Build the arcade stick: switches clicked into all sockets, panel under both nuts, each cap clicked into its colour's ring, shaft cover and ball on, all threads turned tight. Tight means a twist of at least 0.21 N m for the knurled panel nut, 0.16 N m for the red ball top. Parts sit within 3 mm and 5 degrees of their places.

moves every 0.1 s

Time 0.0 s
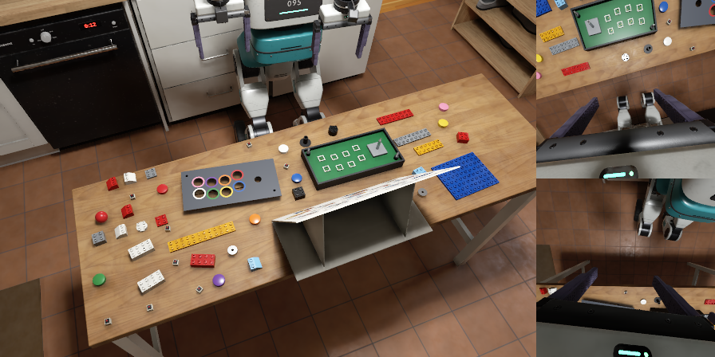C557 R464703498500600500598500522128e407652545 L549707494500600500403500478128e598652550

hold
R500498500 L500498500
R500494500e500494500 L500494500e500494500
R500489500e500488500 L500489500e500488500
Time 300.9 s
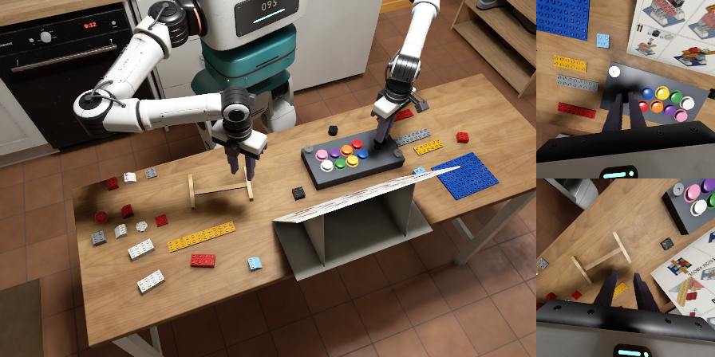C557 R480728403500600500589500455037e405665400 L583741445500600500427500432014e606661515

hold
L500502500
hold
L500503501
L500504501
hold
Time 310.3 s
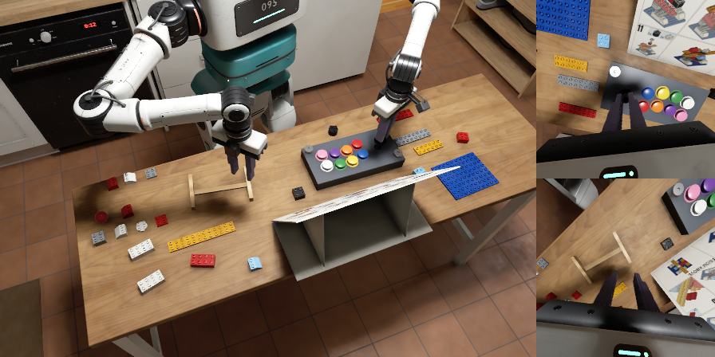C557 R480728403500600500589500455037e405665400 L583741445500600500427500432014e607662515

L500503500
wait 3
L500502499
hold
L501502500e501496501
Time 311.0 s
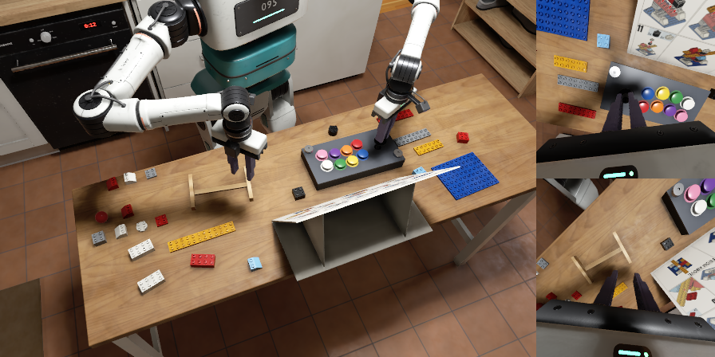C557 R480728403500600500589500455037e405665400 L583741445500600500427500432014e606662515

L501502501
hold
L500502502
hold
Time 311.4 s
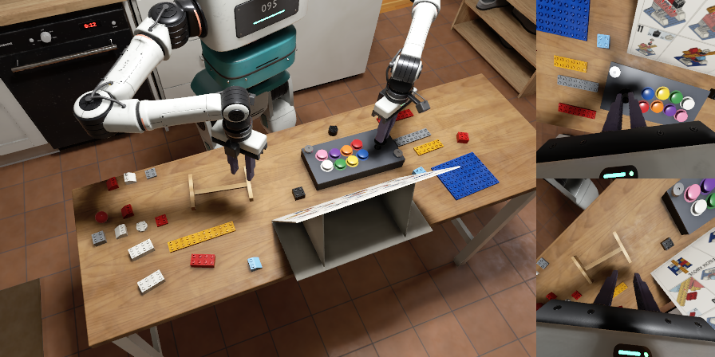C557 R480728403500600500589500455037e405665400 L583741445500600500427500432014e607660515

L499502501
L499502500
hold
L499502499
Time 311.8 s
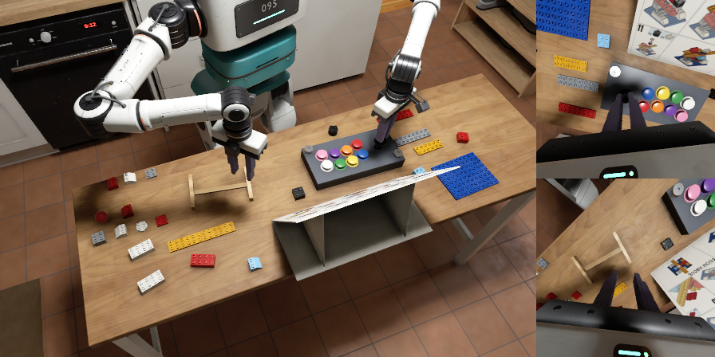C557 R480728403500600500589500455037e405665400 L583741445500600500427500432014e606660515

L500502499
hold
hold
L500503501
hold
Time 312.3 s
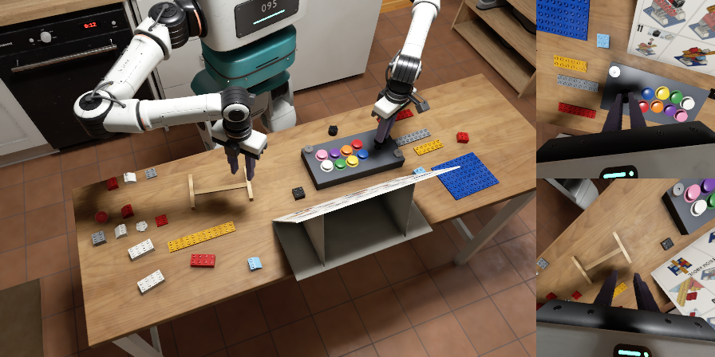C557 R480728403500600500589500455037e405665400 L583741445500600500427500432014e606660515

hold
L501502500
L501502499
hold
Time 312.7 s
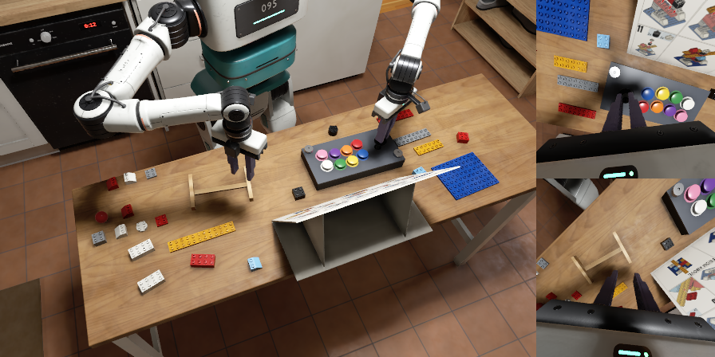C557 R480728403500600500589500455037e405665400 L583741444500600500427500432014e606661515

L501502501
L501502502
hold
L500502502
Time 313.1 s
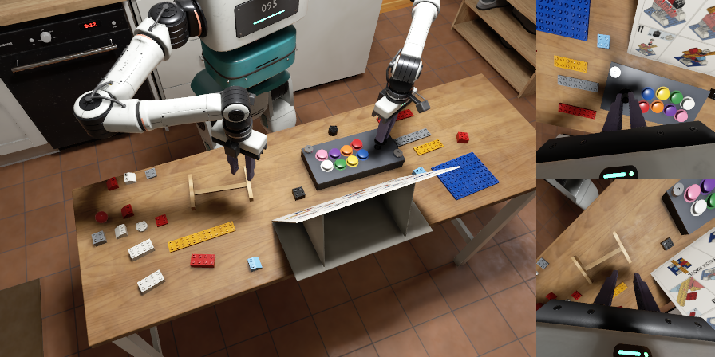C557 R480728403500600500589500455037e405665400 L583741445500600500427500432014e607661515

L499502502
L498502501
L498502500
hold
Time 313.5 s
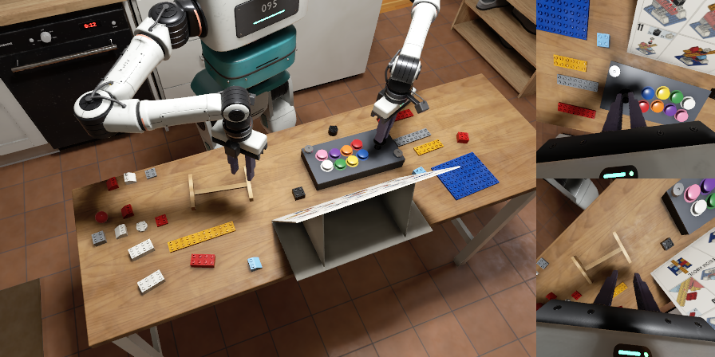C557 R480728403500600500589500455037e405665400 L583741445500600500427500432014e606661515

L500500498
hold
L501500499
hold
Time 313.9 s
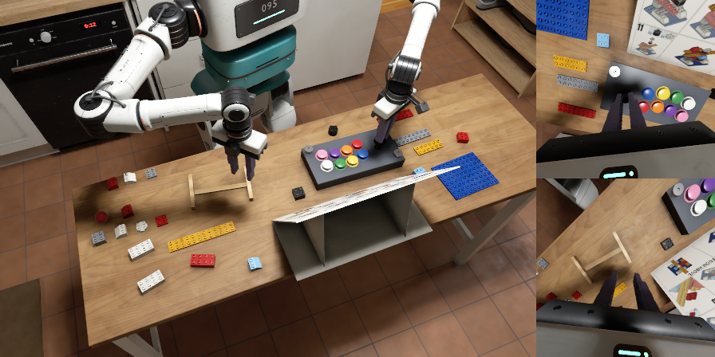C557 R480728403500600500589500455037e405665400 L583741445500600500427500432014e606661515

L501501500
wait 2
L500500500
hold
L500501500
L500506500
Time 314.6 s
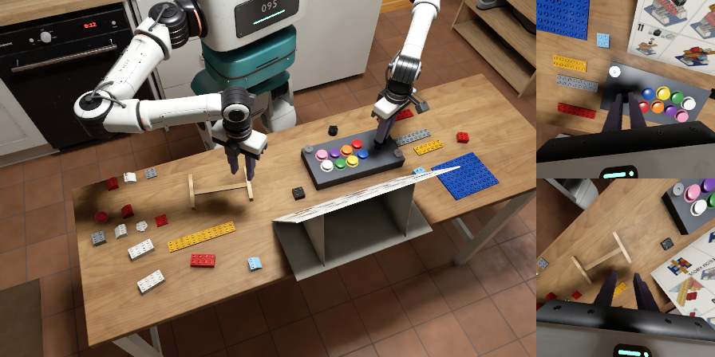C557 R480728403500600500589500455037e405665400 L583742445500600500427500432014e606661515

L500511500
L500514500
L500513500
L500510500
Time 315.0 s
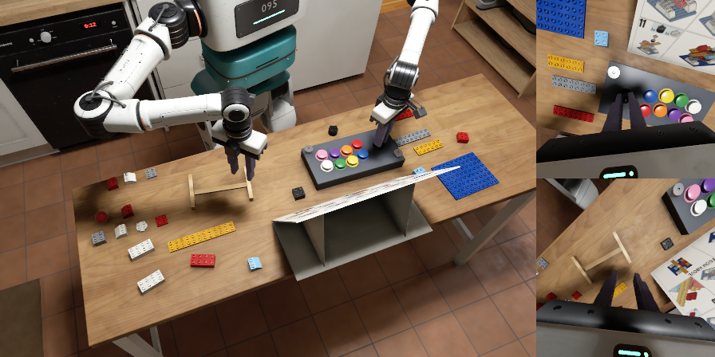C557 R480728403500600500589500455037e405665400 L583747445500600500427500432014e606663514

L500507500
hold
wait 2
L500500500500500500510
hold
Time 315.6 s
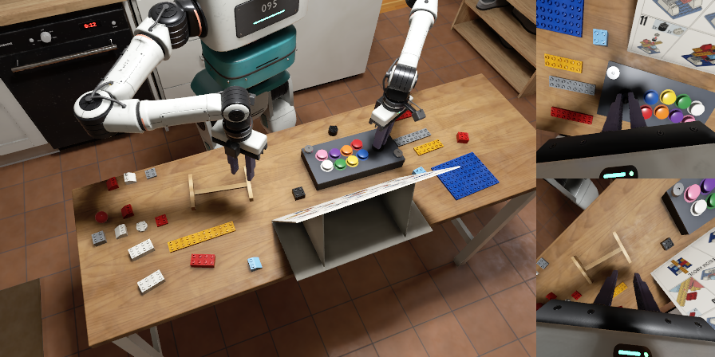C557 R480728403500600500589500455037e405665400 L583749445500600500427500432014e606664514

hold
hold
hold
hold
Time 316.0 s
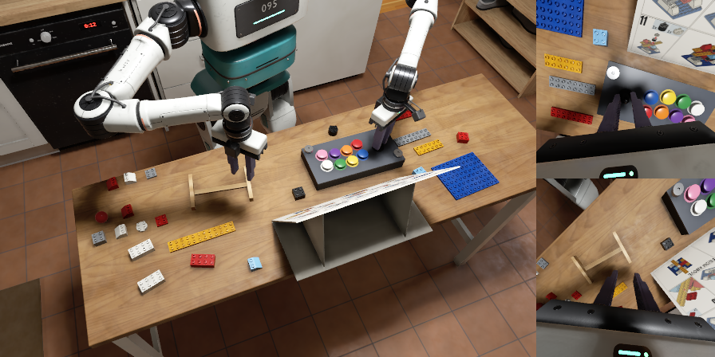C557 R480728403500600500589500455037e405665400 L583749445500600500427500432024e606664514

R495497499500500500508 L500493500
R485492498 L500481500
R470493496 L500472500
R456501493 L500470500
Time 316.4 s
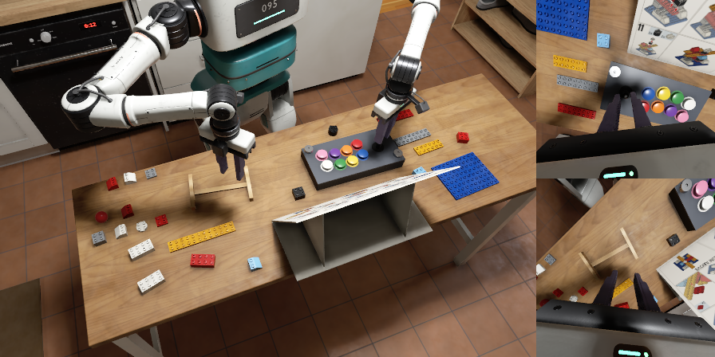C557 R470726401500600500589500455045e398664403 L583740445500600500427500432024e607661515

R448508493 L500470500
R445511492 L500470500
R444512492 L500477500
R444512492 L499490500
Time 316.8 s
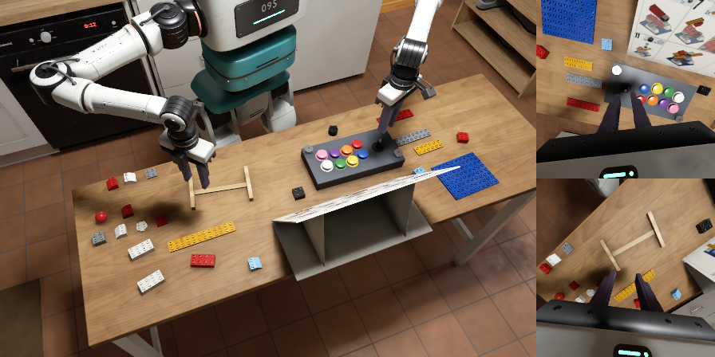C557 R446731398500600500589500455045e377662420 L583729445500600500427500432024e607656516

R444513492 L500499500
R444513492
R445512492e478490540
R445512492e482493538
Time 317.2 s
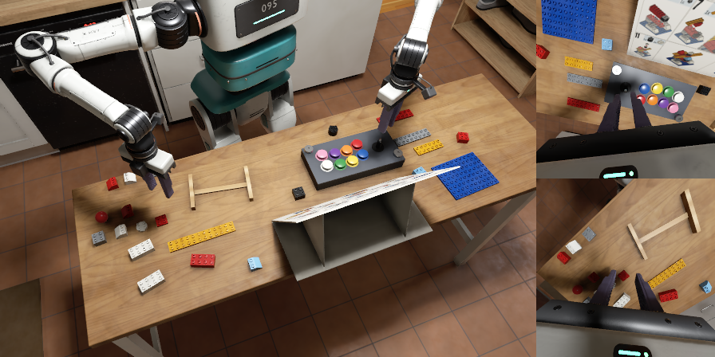C557 R421736394500600500589500455045e364656439 L583729445500600500427500432024e607656516

R445512492e487494533 L500500500
R445512492e491493527
R445513492e493493524
R444513492e495497519
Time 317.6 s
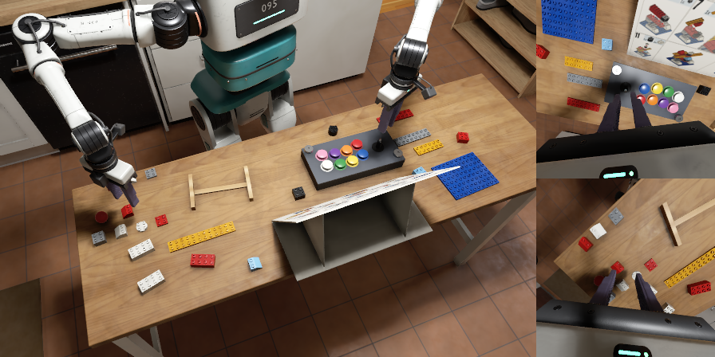C557 R396742391500600501589500455045e360654451 L583729445500600500427500432024e607656516

R447514493
R452515493
R463517495
R477517497
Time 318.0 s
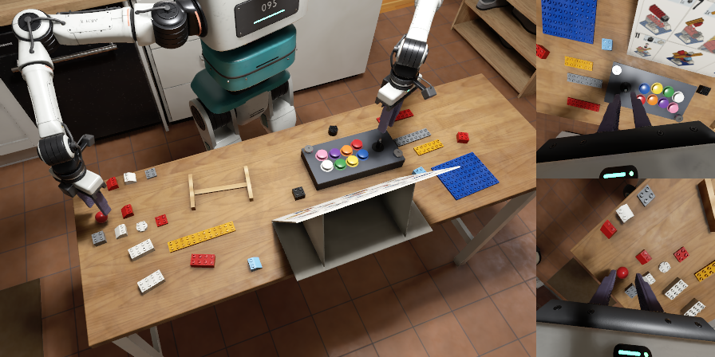C557 R377749388500600501589500455045e359653455 L583729445500600500427500432024e607656516

R489513498
hold
R500501500
hold
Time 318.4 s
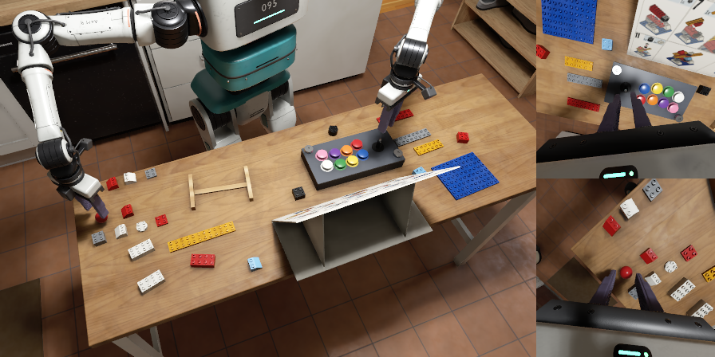C557 R376752388500600500589500455045e359653454 L583729445500600500427500432024e607656516

hold
R500508499
R500517498
R501520498
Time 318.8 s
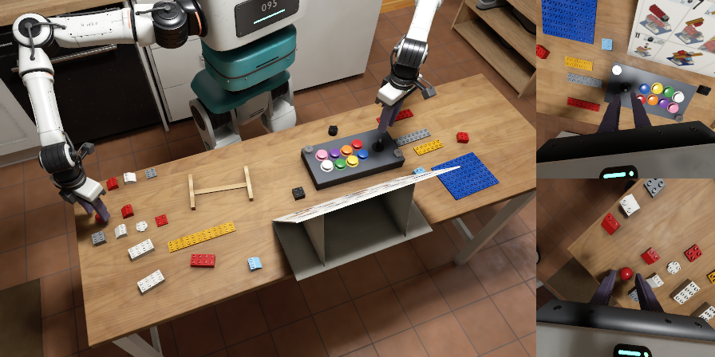C557 R376756387500600500589500455045e360654452 L583729445500600500427500432024e607656516

R501517499e501505495
R500512500
R500508500
hold
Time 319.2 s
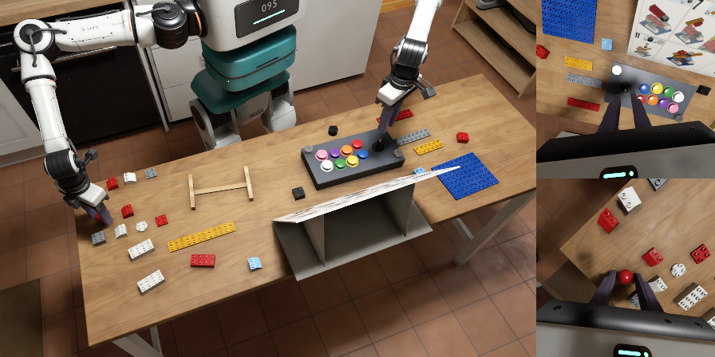C557 R376761387500600500589500455045e360655450 L583729445500600500427500432024e607656516

hold
hold
R500500501500501500460
R500500500500501500460
R500500500500500500460
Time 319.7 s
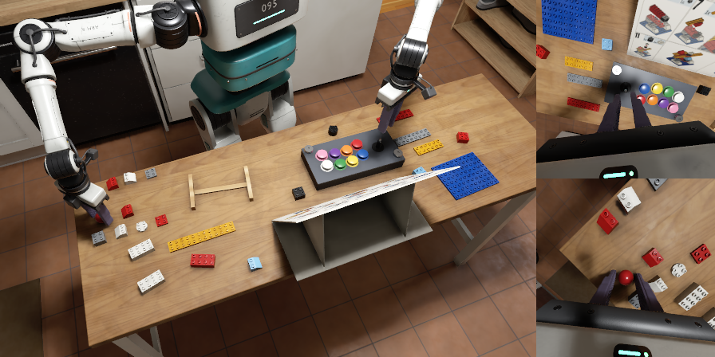C557 R376761387500600500589500454045e360655450 L583729445500600500427500432024e607656516

R500500500500500500460
R500500500500500500490
R500500500500500500490
R500500500500500500490
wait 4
R500485500
R502471500
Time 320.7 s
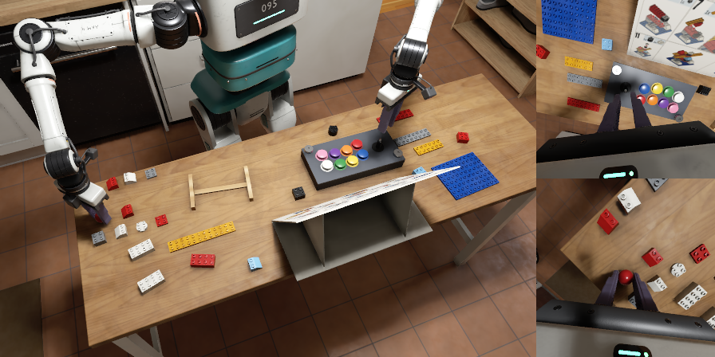C557 R376759387500600500589500454033e360655451 L583729445500600500427500432024e607656516

R512467497
R525470492
R539474487e503505487
R549478485
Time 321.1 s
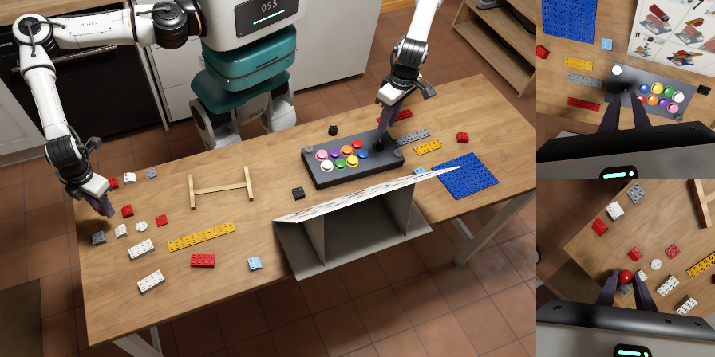C557 R386745384500600500589500454033e360654450 L583729445500600500427500432024e607656516

R553479483
R554480483
R554481483
R553481484
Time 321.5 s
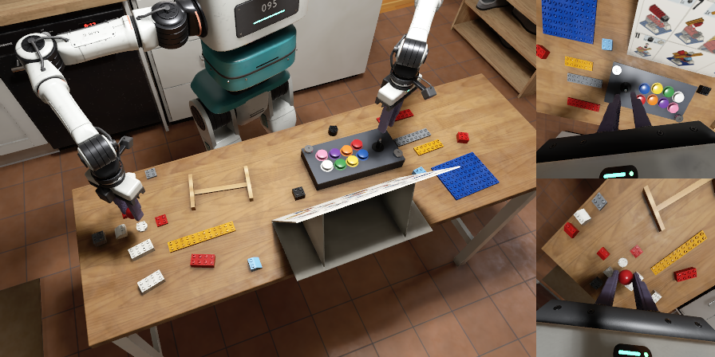C557 R407737377499600500589501454033e366658436 L583729445500600500427500432024e607656516

R550482484
R545483486
R534487489
R523492493
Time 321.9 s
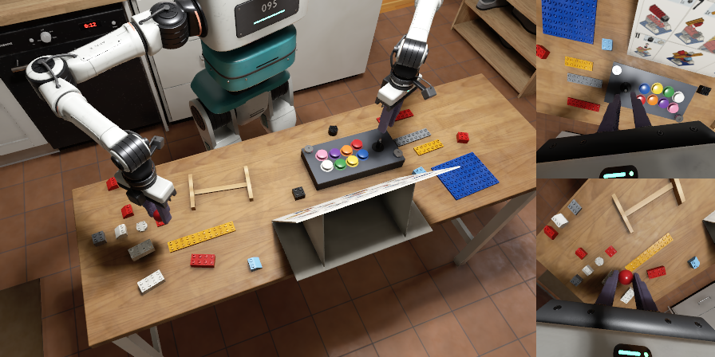C557 R429729371499600500589501454033e375661422 L583729445500600500427500432024e607656516

R512496497
hold
hold
hold
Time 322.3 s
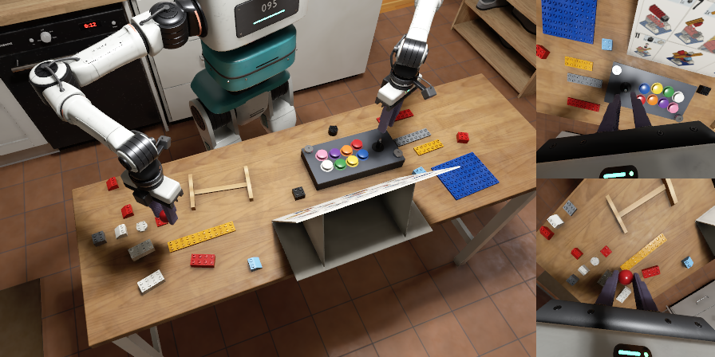C557 R433728370500600500589500454033e377661420 L583729445500600500427500432024e607656516

R500500500
B500500501
B499500509
B497500524
R501500500 B495500540
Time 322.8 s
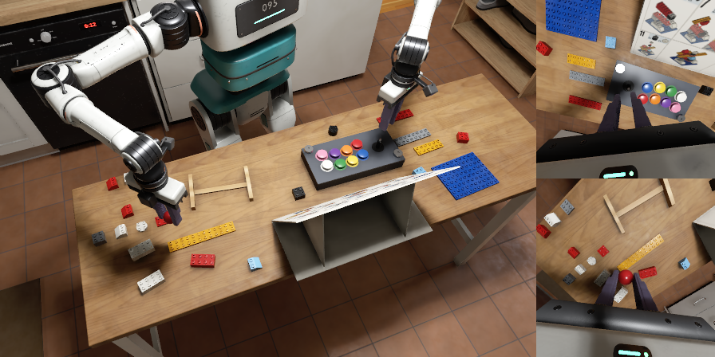C557 R437728369500600500590500457033e380661417 L585729449500600500429500430024e606656521

L501500502500499500500 B493500553
R501499500 B492499561
R501499500 B492499565
B493500565
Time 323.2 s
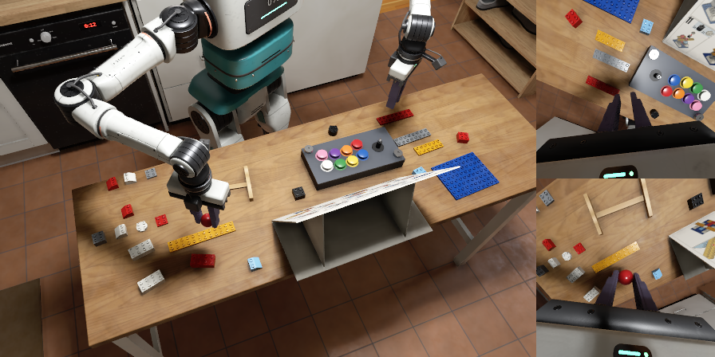C557 R463728366500600500597500474033e397661403 L593729472500600500444500417024e601656547

B493500559
B494500548
B496500535
R499501499 B498500519
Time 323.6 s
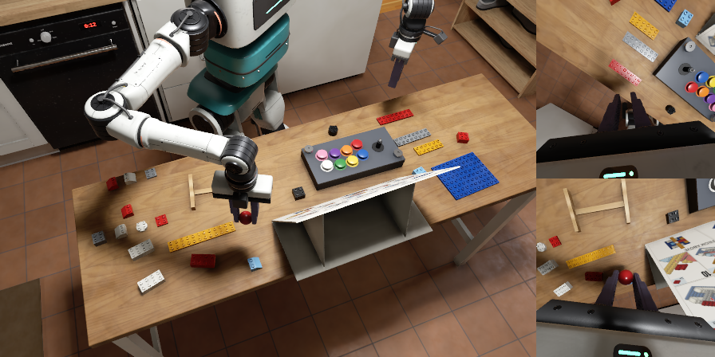C557 R484728368499600500599501489033e414661394 L597729493500600500457500410024e594656568

R499501499 L500500499
R498500500 L500500498
hold
R500500500
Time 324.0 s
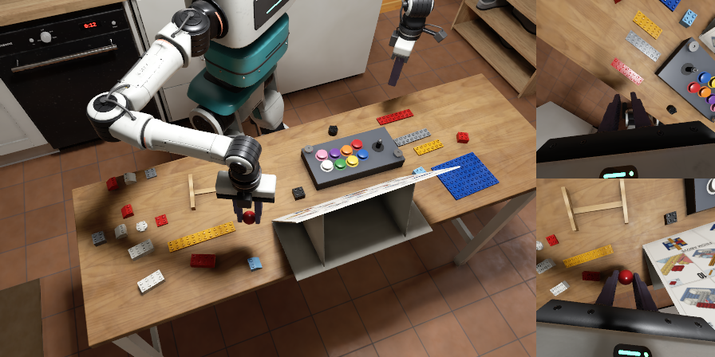C557 R485728368500600500600500490033e415661394 L597729494500600500458500409024e593656568

hold
hold
hold
R509493507500498500500 L497491507
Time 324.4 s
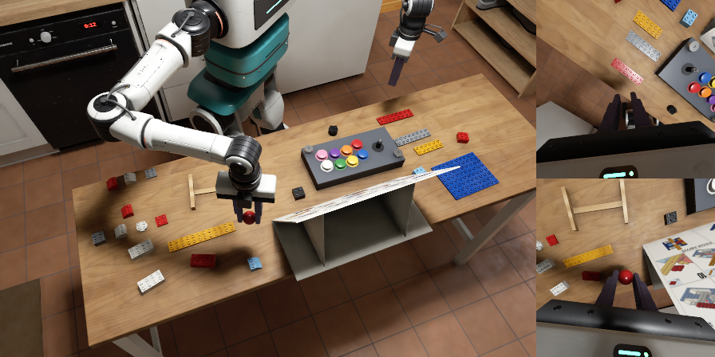C557 R485728369500600500600500490033e415661394 L597728494500600500458500409024e593656568

R520487515500495500500 L493483516
R531490525500490500500 L487486532
R541497532500486500500 L481494546
R546502536500482500500 L480499549
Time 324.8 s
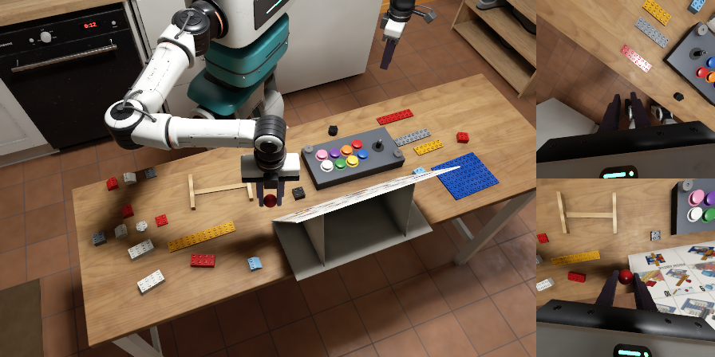C557 R501725381500600500600500508033e424663390 L591723510501600500458500409024e591654582

R546504536500479500500 L481504545
R546505536500478500500 L487510531
R546505536501477499500e547505495 L493515516
R547506536501477499500e549504498 L497511506
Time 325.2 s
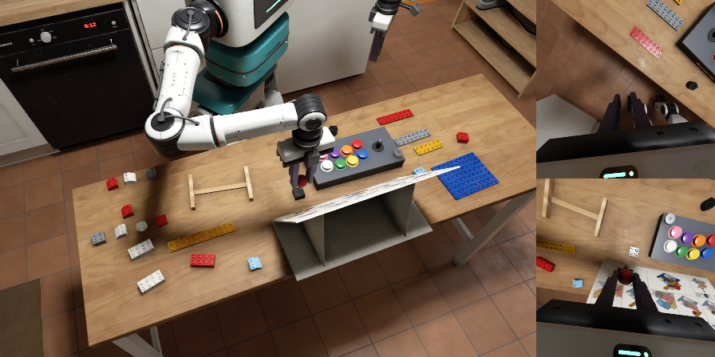C557 R521727397499600500591500542033e445666387 L586728521500600500458500409024e587656596

R547506536500478499500e550503501 L499504502
R546504536500478499500
R546503536500477499500
R546505536500477499500
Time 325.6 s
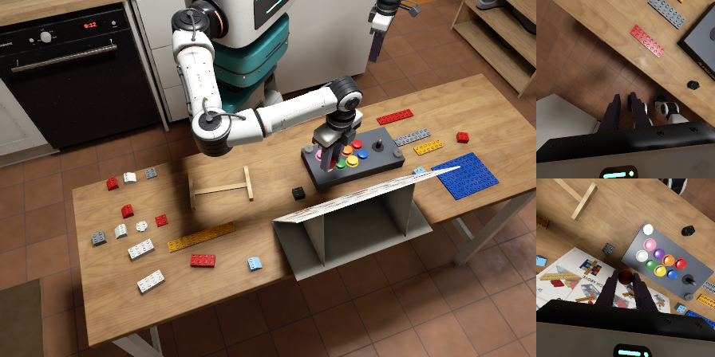C557 R542729413499600500571500571033e468668389 L586728521500600500458500409024e586657596

R547505535500478499500
R547504536500478499500
R546504536500478499500
R546505536500478499500
